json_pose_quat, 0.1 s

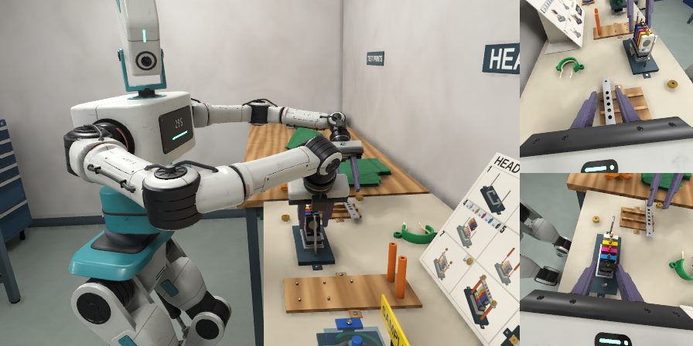R 502 -61 91, -10 56 -82, 98 18 1, 47. L 602 210 82, 13 -72 -68, -98 -18 0, 44. Base. Camera 544 -896 489, -19 93 -30, 98 18 -6
{"right": {"position": [0.502, -0.061, 0.091], "rotation": [0.229, -0.610, -0.734, -0.194], "gripper": 0.047}, "left": {"position": [0.602, 0.210, 0.082], "rotation": [0.255, 0.704, -0.588, 0.306], "gripper": 0.044}, "base": [0.000, 0.000, 0.000]}

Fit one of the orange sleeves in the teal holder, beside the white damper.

{"right": {"position": [0.502, -0.061, 0.107]}, "left": {"rotation": [0.255, 0.704, -0.588, 0.307]}}
